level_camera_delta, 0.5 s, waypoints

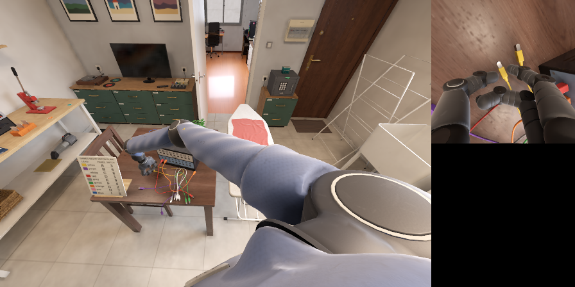R -487 960 706, -2 96 27, 65 -20 73, 0, tips 0 -20 169, 15 17 178, -15 -25 119. Base. Camera 1732, 0 69 72, 100 0 0

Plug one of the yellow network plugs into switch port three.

R503506501500500500500t500500500i500500500m500500500 B500500500
